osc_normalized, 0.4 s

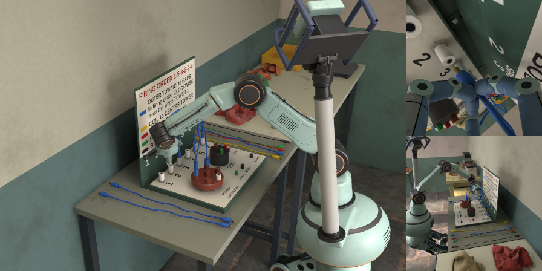R 582 71 123, 29 -65 -70, 38 -59 71, 2, tips 0 -6 128, 10 3 133, -10 3 133. Base. Camera -289 1432 1048, 41 -78 -47, -88 -47 0

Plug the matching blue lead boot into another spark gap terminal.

[0.000, 0.000, 0.000, 0.000, 0.000, 0.000, 1.00, 0.000, 0.000, 0.000, 0.000, 0.000, 0.000, 0.000, 0.000, 0.000, 0.000, 0.000, 0.000]
